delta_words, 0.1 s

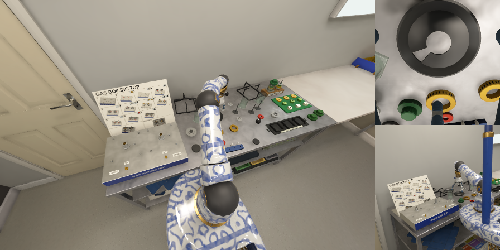R 212 664 685, 0 100 -1, 86 -1 -51, 142, tips 0 -82 146, 71 41 146, -71 41 146. Base. Camera 1595, 0 77 64, 100 0 0

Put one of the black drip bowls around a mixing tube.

R right 3 down 24 away 5 tipaway 1t500500500i500500500m500501500
